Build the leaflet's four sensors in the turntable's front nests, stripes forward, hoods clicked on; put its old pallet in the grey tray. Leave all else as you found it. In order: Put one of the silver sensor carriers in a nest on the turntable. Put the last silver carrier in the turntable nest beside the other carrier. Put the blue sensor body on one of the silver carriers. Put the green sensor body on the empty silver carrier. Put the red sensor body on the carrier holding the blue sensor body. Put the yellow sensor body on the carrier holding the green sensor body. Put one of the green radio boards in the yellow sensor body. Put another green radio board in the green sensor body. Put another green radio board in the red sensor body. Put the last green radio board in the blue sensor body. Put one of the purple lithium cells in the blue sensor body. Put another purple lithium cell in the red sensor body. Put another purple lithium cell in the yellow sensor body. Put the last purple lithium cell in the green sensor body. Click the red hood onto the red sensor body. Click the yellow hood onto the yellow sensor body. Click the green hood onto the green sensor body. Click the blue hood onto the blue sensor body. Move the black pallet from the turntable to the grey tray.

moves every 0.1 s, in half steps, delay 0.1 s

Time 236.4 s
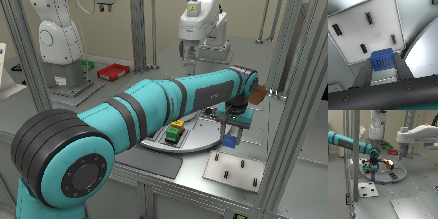C533 R554641416500600499410501543043

R331480562500496502500
R331482562500496502500
R333480561500496502500
R333482561
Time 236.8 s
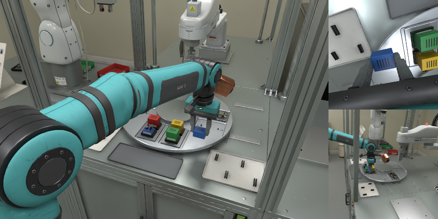C533 R529638426501600500409501541043

R333482561502496502500
R333482561502496500500
R337488559
R361500551500496502500
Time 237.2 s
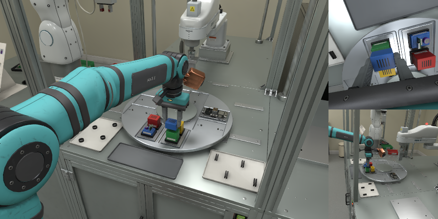C533 R504636435500600500408500539043

R393512538
R434514523500498502500
R464510513
hold
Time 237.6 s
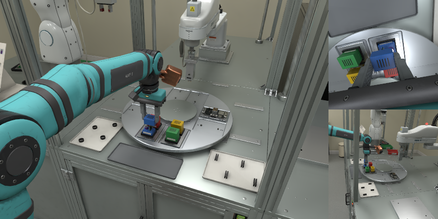C533 R485637442500600500407500538043

hold
hold
hold
R500510498
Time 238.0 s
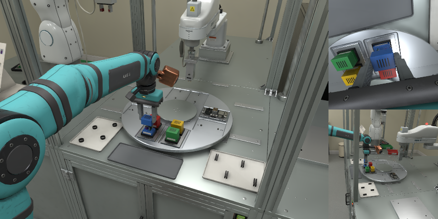C533 R484638443500600500407500538043

R502522500502500500500
R502534500
R500538498
R500534498
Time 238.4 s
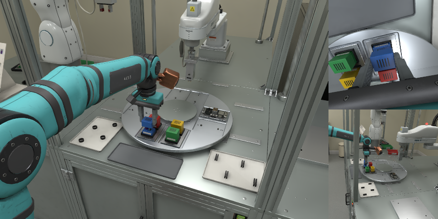C533 R484641443500600500407500538043

R498526498
R498520498
R498518498
R498518498
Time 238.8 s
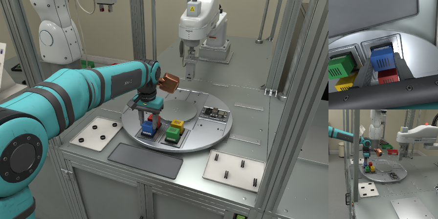C533 R484646443500600501407500538043

R498522500
hold
hold
hold
R500510500
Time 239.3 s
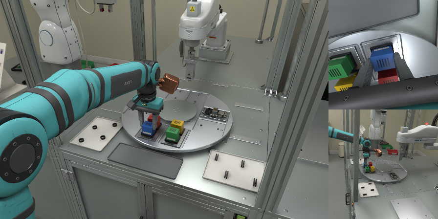C533 R484646443500600500407500538043

R500500500500500500510
R500498500
R498492498
hold
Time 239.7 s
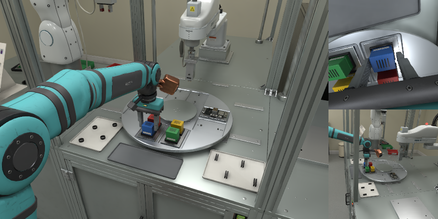C533 R484647444500600500407500538053

R498486496
R500466498
R506438502500504500500
R532412515500520500500
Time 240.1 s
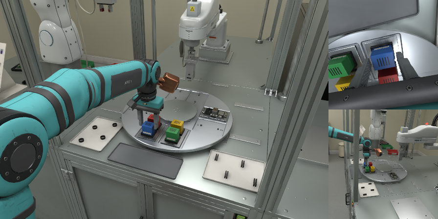C533 R484644443500600500407500538053

R565402531500542500500
R603426550500564500500
R633458563500582500489
R650486571500592500500
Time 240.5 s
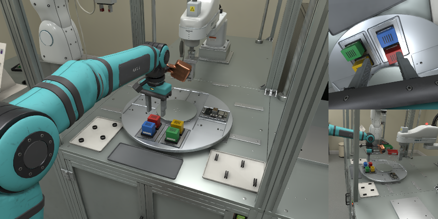C533 R494631448500600501418500557053

R660502575500598498500
R660506575500600498500
R662508575500600498500
R662508575500600500500
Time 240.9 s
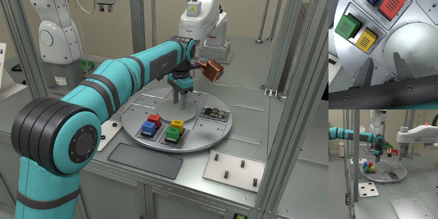C533 R518631460500600500456500590042

R660508577500600500500
R656508573500596500500
R645508569500590500500
R621506555500576500500
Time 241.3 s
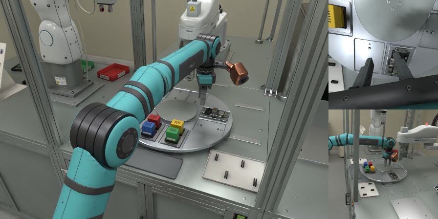C533 R542632472500600500507500600042

R593506542500558498500
R557502525500536498500
hold
R510498504500508500500
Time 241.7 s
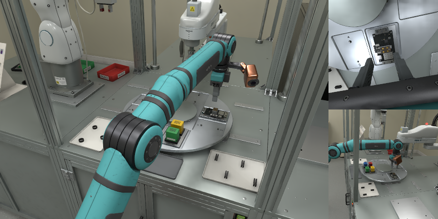C533 R556634478500600500536500593042

hold
hold
hold
R498522498
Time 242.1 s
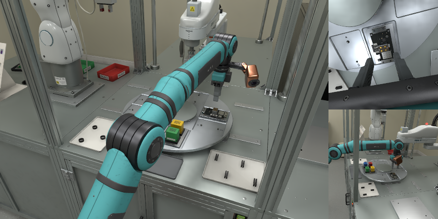C533 R557634479500600500538500592042

R498550498
R498574500
R500582500
R498574500
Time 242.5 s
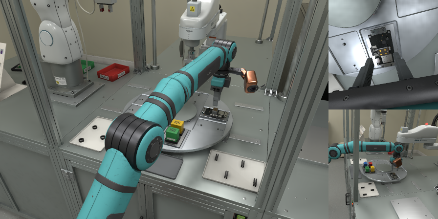C533 R557641479500600500538500592042

R498558498
R498536498
hold
hold
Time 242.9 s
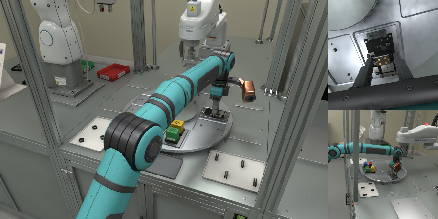C533 R557651479500600500538500592042

R498498498500500500474
hold
hold
hold
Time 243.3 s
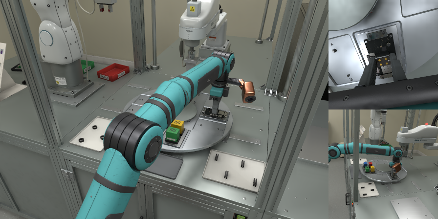C533 R557651479500600500538500592028

hold
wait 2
R498480498
R496460496
R484428484
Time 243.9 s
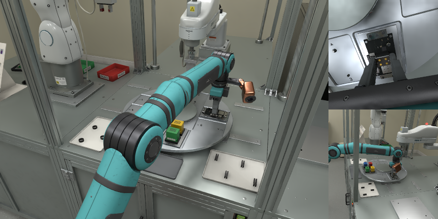C533 R557651479500600500538500593027

R465404469
R433406443
R406424420
R384452402
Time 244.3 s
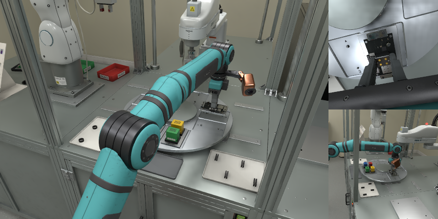C533 R553640476500600500538500592027

R374470393
R370482389
R370486389
R370486389500498500500
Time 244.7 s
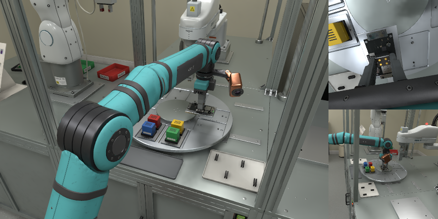C533 R536635461500600500538500592027

R368486389
R368486387
R368488387
R368488387
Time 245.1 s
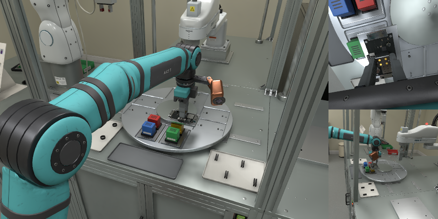C533 R516633444500600501538499593027

R368490389
R370498391
R374514395
R394552410
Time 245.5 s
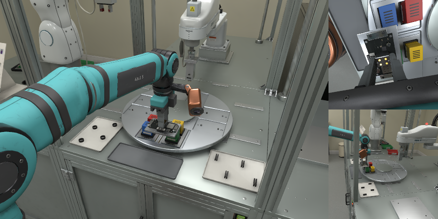C533 R496632427500600501538499593027

R419586432498498500500
R451600457
R474592477
R490560488
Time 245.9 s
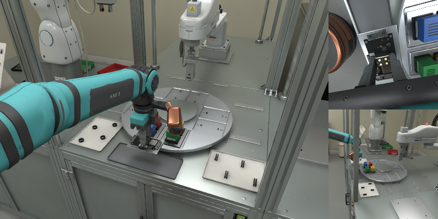C533 R482643416500600500537500593027

R496532494
hold
hold
hold
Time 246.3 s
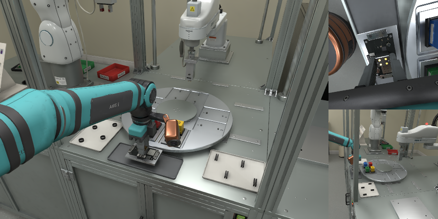C533 R481651415500600500537500593027

hold
R498508498
R500520498
R500526498500502500500
R500524498
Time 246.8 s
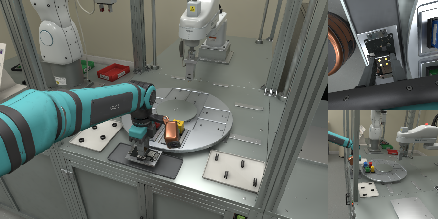C533 R481653414500600500537500593027

R498518498
R498516498
hold
hold
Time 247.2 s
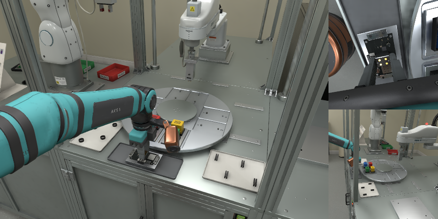C533 R481657414500600500538500593027

hold
hold
R498500498500500500510
hold
hold
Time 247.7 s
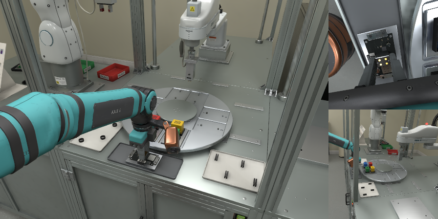C533 R481657415500600500538500593027

hold
R500482498
R498454496
R494414486
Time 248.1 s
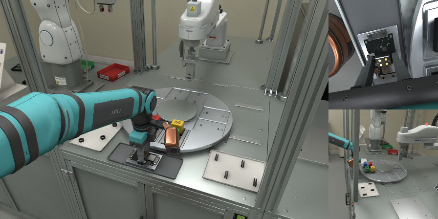C533 R481657414500600500538500593037

R487380468
R477360444
R466358419
R462372411500500500540
